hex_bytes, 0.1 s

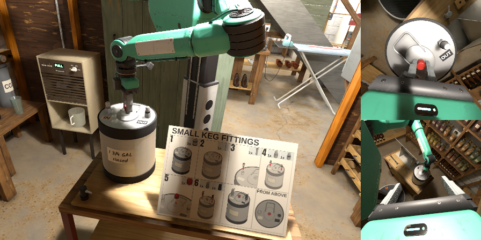R -225 -62 1101, 30 66 -69, -68 -37 -64, 110. L -160 397 769, 0 100 1, 50 1 -86, 21. Base. Camera 687, 4 49 87, 100 -8 0

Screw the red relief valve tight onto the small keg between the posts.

8008008008008008000007F78028027FD7FE98BFF3800800800
